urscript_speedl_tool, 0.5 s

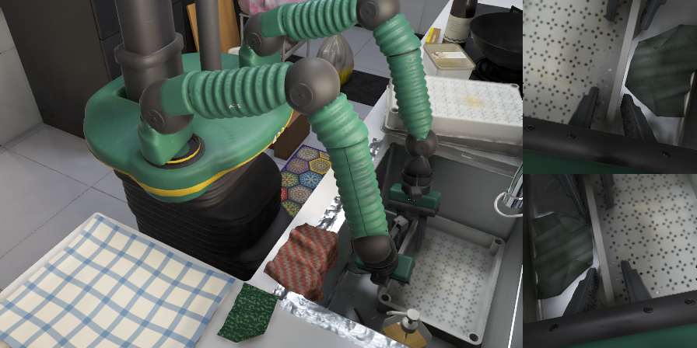R 302 868 655, 38 85 36, 85 -17 -50, 35. L 364 869 759, 1 95 -30, -85 17 50, 35. Base. Camera 901, 0 65 76, 100 0 0

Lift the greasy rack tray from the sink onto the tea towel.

speedl(in_tool([-0.003, -0.003, 0.007, 0.00, 0.00, 0.00]), a=5) # right
rq_move(255) # right
speedl(in_tool([-0.002, 0.003, 0.010, 0.00, 0.00, 0.00]), a=5) # left
rq_move(255) # left
set_base([0.000, 0.000, 0.000])
